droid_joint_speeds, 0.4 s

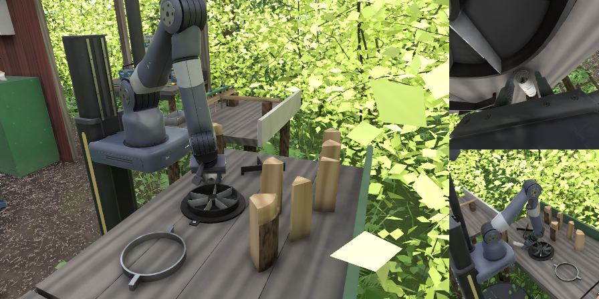R joints 18 55 112 38 44 -166, 318 18 22, -23 53 -82, -92 -40 0, 46. Torso joints 512. Base. Camera 808 -784 497, -44 82 -37, 89 46 -4

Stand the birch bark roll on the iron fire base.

[0.00, 0.03, -0.01, 0.02, -0.02, -0.02, 0.78, 0.000, 0.000, 0.000, 0.000]
